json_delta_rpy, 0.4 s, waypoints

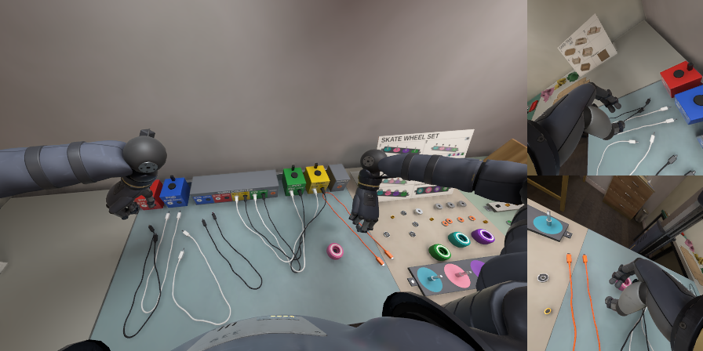R 357 -381 103, -1 -4 -100, -95 30 0, 25, tips 15 27 124, 24 67 125, 6 67 125, -10 40 66, -22 39 59. L 420 300 244, 5 1 -100, 17 -99 0, 24, tips 15 -27 124, 23 -66 125, 6 -67 125, -10 -40 66, -21 -39 60. Base. Head -7 50. Camera 127 -10 681, 64 -8 -77, -12 -99 0

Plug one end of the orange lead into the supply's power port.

{"right": {"position": {"x": -27.5, "y": -40.2, "z": -2.6}, "rotation": {"roll": -0.6, "pitch": -0.1, "yaw": -26.0}, "grip": 0.27, "thumb": {"thumb_x": -0.1, "thumb_y": 0.1, "thumb_z": 0.0}, "index": {"index_x": 0.0, "index_y": -0.1, "index_z": 0.0}, "middle": {"middle_x": 0.0, "middle_y": -0.1, "middle_z": 0.0}, "ring": {"ring_x": -0.1, "ring_y": 0.2, "ring_z": 0.1}, "little": {"little_x": 0.7, "little_y": 0.3, "little_z": -0.7}}, "left": {"position": {"x": -0.1, "y": 0.1, "z": 0.1}, "grip": 0.26, "thumb": {"thumb_x": 0.1, "thumb_y": 0.2, "thumb_z": 0.0}, "index": {"index_x": 0.5, "index_y": -0.2, "index_z": -0.1}, "middle": {"middle_x": 0.2, "middle_y": 0.2, "middle_z": -0.1}, "ring": {"ring_x": -0.5, "ring_y": 0.0, "ring_z": 0.0}, "little": {"little_x": 0.4, "little_y": 0.8, "little_z": 0.1}}}
